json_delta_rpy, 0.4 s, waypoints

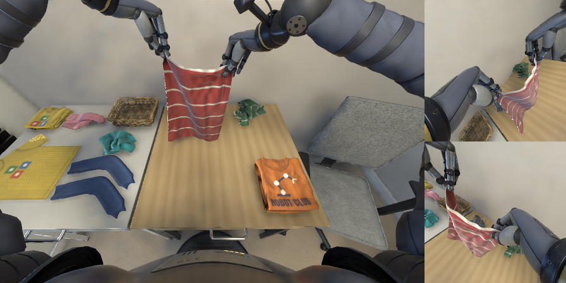R 558 -39 1188, 3 39 -92, 96 25 14, 0, tips 14 46 124, 22 53 126, 3 51 126, -13 47 121, -27 49 109. L 567 133 1240, 8 -22 -97, -87 47 -17, 0, tips 15 -43 124, 22 -50 126, 5 -47 125, -12 -47 122, -28 -49 109. Base. Head 0 52. Camera 125 0 1407, 61 0 -79, 0 -100 0

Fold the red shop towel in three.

{"right": {"position": {"x": 16.7, "y": -8.5, "z": 31.0}, "rotation": {"roll": -9.3, "pitch": -4.1, "yaw": -0.5}, "thumb": {"thumb_x": 5.5, "thumb_y": 34.8, "thumb_z": -20.6}, "index": {"index_x": -3.7, "index_y": -22.4, "index_z": -11.2}, "middle": {"middle_x": 1.9, "middle_y": -11.5, "middle_z": -6.1}, "ring": {"ring_x": 0.0, "ring_y": 0.1, "ring_z": 0.1}, "little": {"little_x": 0.0, "little_y": -0.1, "little_z": 0.0}}, "left": {"position": {"x": 7.0, "y": 6.1, "z": -7.7}, "rotation": {"roll": -0.6, "pitch": 0.1, "yaw": 12.6}, "thumb": {"thumb_x": 5.5, "thumb_y": -35.7, "thumb_z": -21.3}, "index": {"index_x": -3.4, "index_y": 21.5, "index_z": -10.9}, "middle": {"middle_x": -0.3, "middle_y": 9.8, "middle_z": -6.3}, "ring": {"ring_x": 0.0, "ring_y": -0.7, "ring_z": 0.0}, "little": {"little_x": 0.2, "little_y": -0.4, "little_z": 0.0}}, "head": {"pan": -0.1, "tilt": 0.0}}
